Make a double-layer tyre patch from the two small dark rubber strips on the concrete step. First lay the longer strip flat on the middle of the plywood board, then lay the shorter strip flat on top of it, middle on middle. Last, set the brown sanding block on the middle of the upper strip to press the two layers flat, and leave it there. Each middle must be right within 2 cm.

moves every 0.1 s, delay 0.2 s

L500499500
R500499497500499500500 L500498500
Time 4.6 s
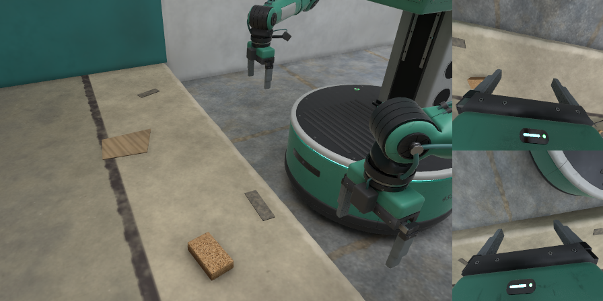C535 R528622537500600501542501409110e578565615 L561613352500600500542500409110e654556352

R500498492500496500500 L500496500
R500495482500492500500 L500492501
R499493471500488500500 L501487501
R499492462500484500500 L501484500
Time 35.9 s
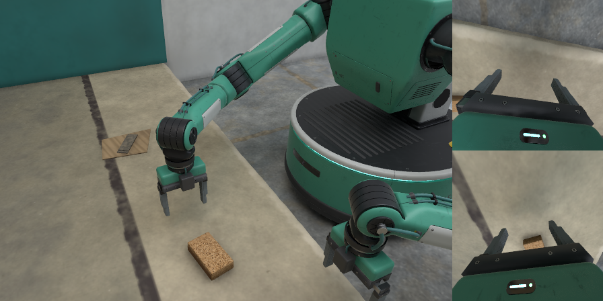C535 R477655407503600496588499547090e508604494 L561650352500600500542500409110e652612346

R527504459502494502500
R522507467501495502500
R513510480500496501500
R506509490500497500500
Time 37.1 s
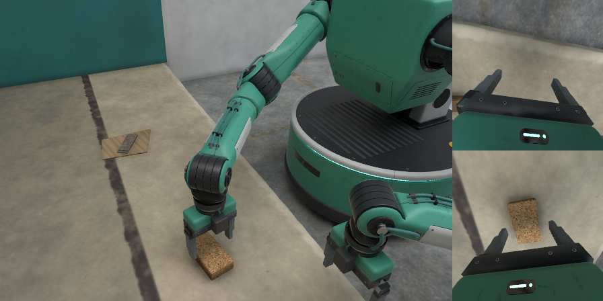C535 R492660384500600500581500558090e523595471 L561650352500600500542500409110e652612346

Re496490500
R500499501
R500502501
R499504501
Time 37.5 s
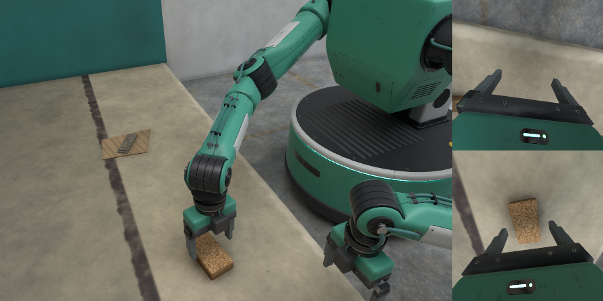C535 R492660384500600500581500558090e520591472 L561650352500600500542500409110e652612346

R499504501
R499504501
R499505501
R499505501500501501500
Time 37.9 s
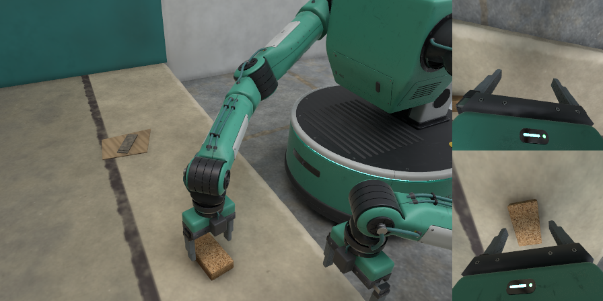C535 R491662385500600500581500558090e521592471 L561650352500600500542500409110e652612346

R500504501
R500504501
R499505501
R499505501
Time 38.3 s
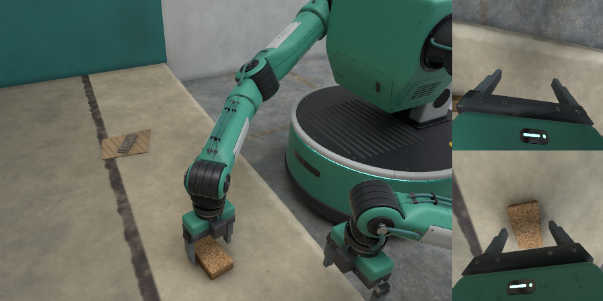C535 R491665385499600500582500557090e522593471 L561650352500600500542500409110e652612346

R500504501
R500504500
R500505500
hold
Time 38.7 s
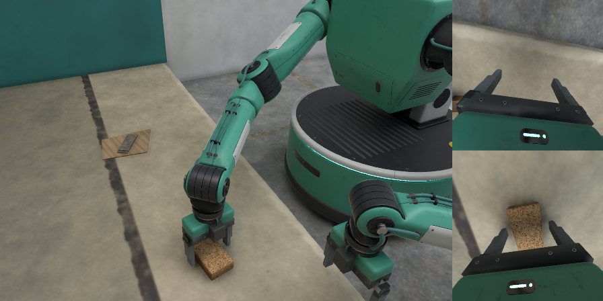C535 R490667385500600500582500557090e524593470 L561650352500600500542500409110e652612346

R500500501
hold
R500499501
R501499501500500500460
hold
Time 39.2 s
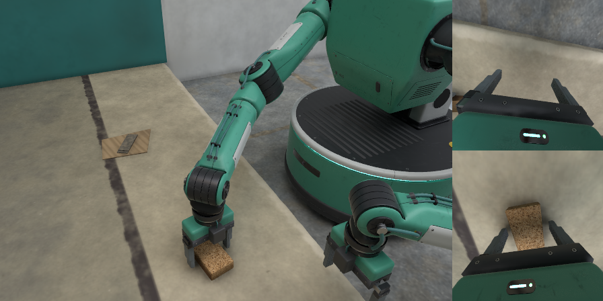C535 R490668385500600500582500557090e524593469 L561650352500600500542500409110e652612346

hold
hold
hold
R500494501
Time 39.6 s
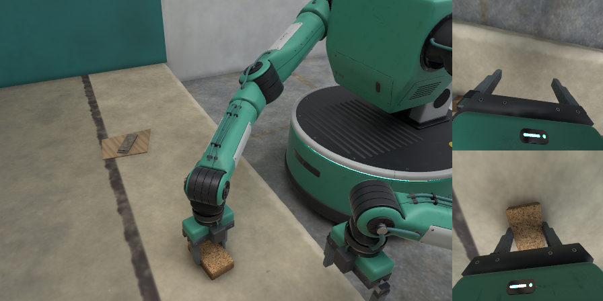C535 R490668385500600500582500557061e525593469 L561650352500600500542500409110e652612346

R499487501
R495478508500502500500e480493515
R490470518500505499500e468494528
R481473533500507499500
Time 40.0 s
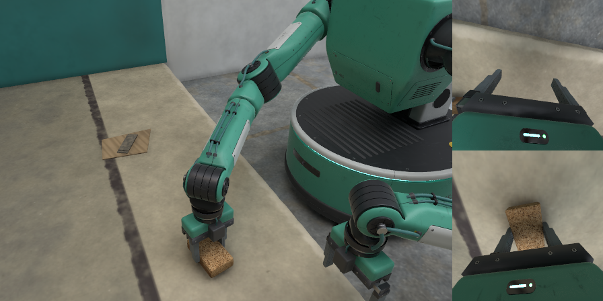C535 R490664385499600500582501557061e521592472 L561650352500600500542500409110e652612346

R475481543500507499500
R470492549500507500500
R469497551500508500500
R470499550500508499500
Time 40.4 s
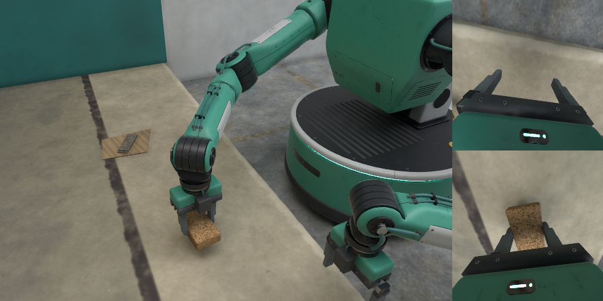C535 R480656401499600500588501548061e505593491 L561650352500600500542500409110e652612346

R469499550500508499500e480503545
R470500550500507500500e481499543
R469499551500508500500e484500543
R469499550500507500500
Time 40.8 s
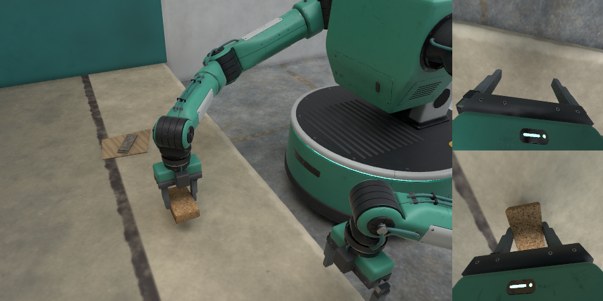C535 R467656422500600500592500538061e495595510 L561650352500600500542500409110e652612346

R469499549500507500500
R469499550501508500500
R469499550500508500500
R469500550500508500500
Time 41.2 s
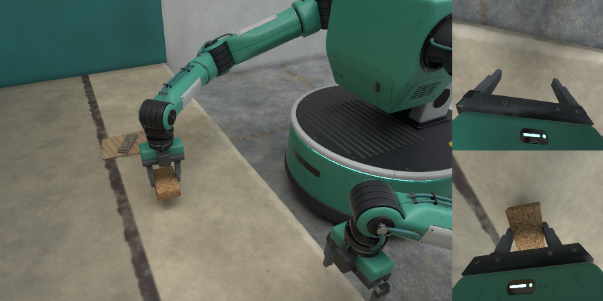C535 R454656443500600500596500528061e491596527 L561650352500600500542500409110e652612346

R470500549500507500500
R470499549500507500500e497495530
R469499550500508500500e498494530
R469498550500508500500e498494526
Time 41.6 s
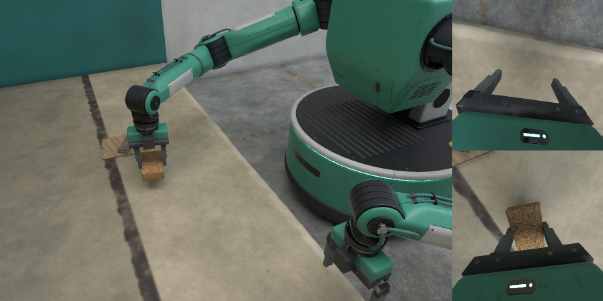C535 R441656463500600500598500517061e490595542 L561650352500600500542500409110e652612346

R469500550500507500500
R469499549500507500500
R470499549500508500500
R470500549500508500500
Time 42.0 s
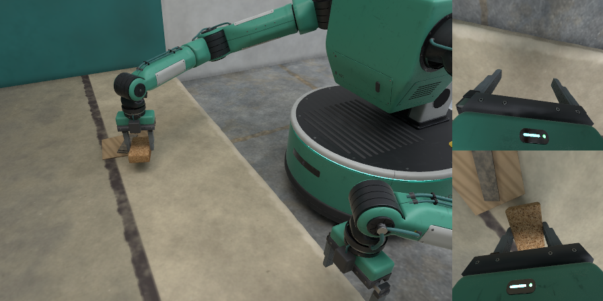C535 R428656484500600500600500507061e489593553 L561650352500600500542500409110e652612346

R470502549500508501500
R473508543501507501500
R479514535500506501500
R487516522500504500500
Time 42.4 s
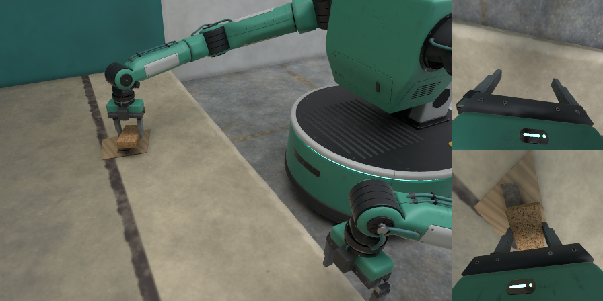C535 R416657504500600500600500495061e490592558 L561650352500600499542500409110e652612346

R494513511
R498507502500501501500
R500503500
hold
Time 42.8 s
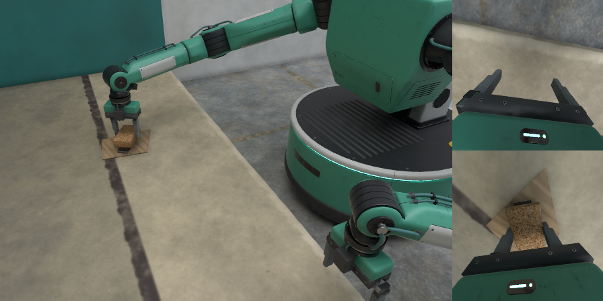C535 R412663510500600500600500491061e490593558 L561650352500600499542500409110e652612346

hold
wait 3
R500499499
hold
hold
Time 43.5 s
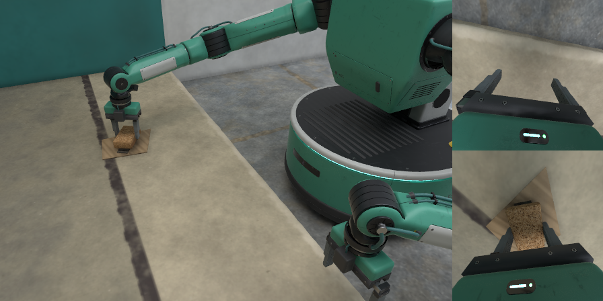C535 R412664509500600500600500491061e490594557 L561650352500600499542500409110e652612346

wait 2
R500502500
R500504500500500499500
R501505500
R500504501e499499496
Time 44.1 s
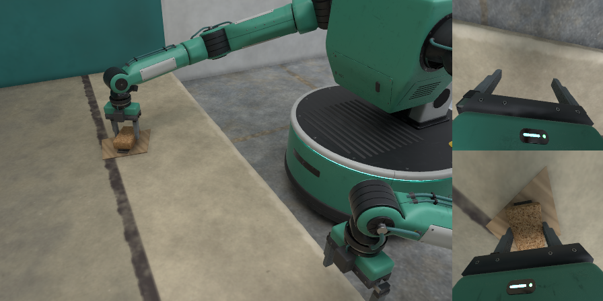C535 R412665509500600500600500491061e490594556 L561650352500600499542500409110e652612346

R500505501
R500499500
hold
hold
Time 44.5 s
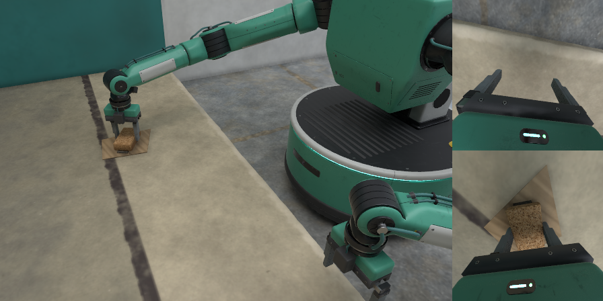C535 R412665509500600500600500491061e490593556 L561650352500600499542500409110e652612346

hold
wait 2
R500499501500500500519
hold
hold
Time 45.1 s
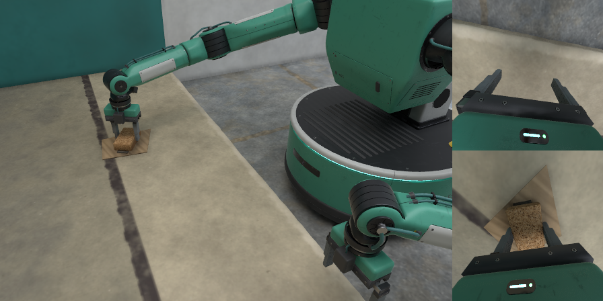C535 R412665509501600500600499491070e490593556 L561650352500600499542500409110e652612346

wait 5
R501499501
hold
hold
hold
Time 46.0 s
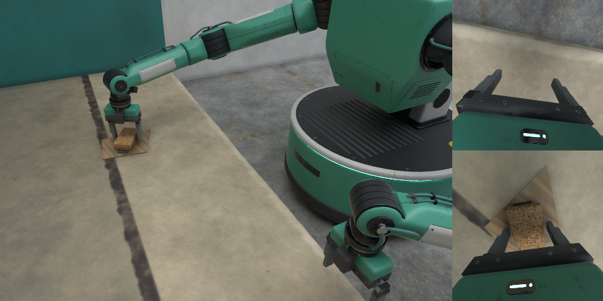C535 R412665509501600500600499491080e490593556 L561650352500600499542500409110e652612346

R500494500
R500487500500500501500
R500474501
R503464501
R510458502
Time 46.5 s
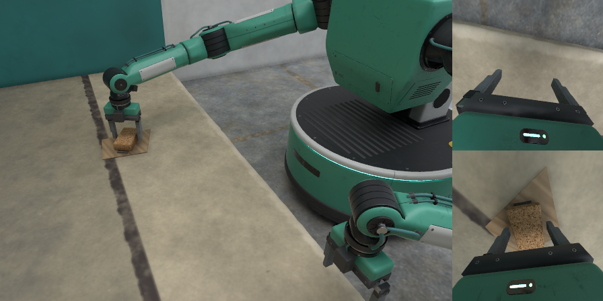C535 R412662510500600500600500491080e490592558 L561650352500600499542500409110e652612346

R518459503
R524467505
R525477505
R521487504500500499500
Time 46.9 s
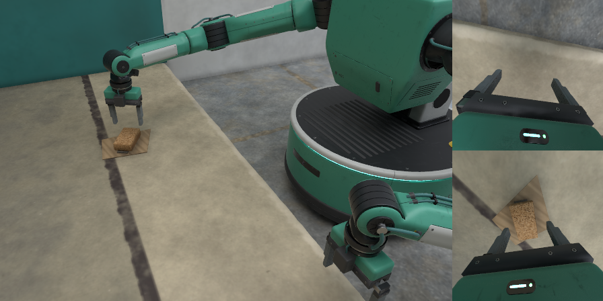C535 R417646510499600500600501491080e491587569 L561650352500600500542500409110e652612346

R513491503
R507496502
hold
hold
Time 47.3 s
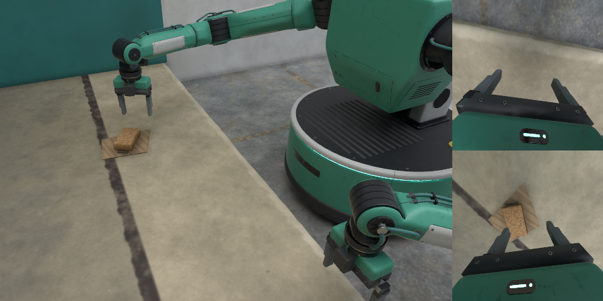C535 R424640512499600500600501491080e492586575 L561650352500600499542500409110e652612346

hold
hold
hold
hold
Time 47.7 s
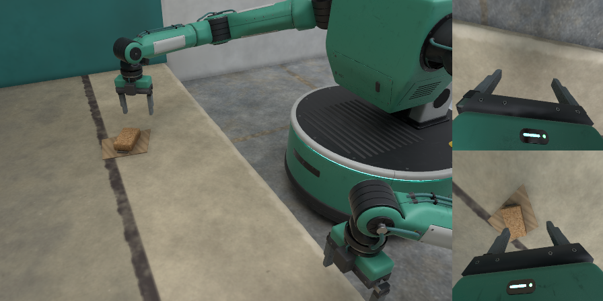C535 R424641512500600500600500491080e492586575 L561650352500600499542500409110e652612346

hold
hold
hold
hold
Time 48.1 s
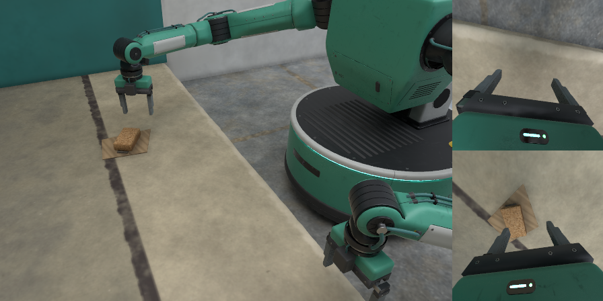C535 R424641512500600500600500491080e492586575 L561650352500600499542500409110e652612346

hold
hold
hold
hold
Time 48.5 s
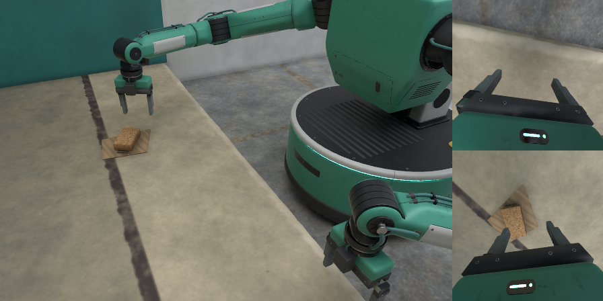C535 R424641512500600500600500491080e492586575 L561650352500600499542500409110e652612346

done
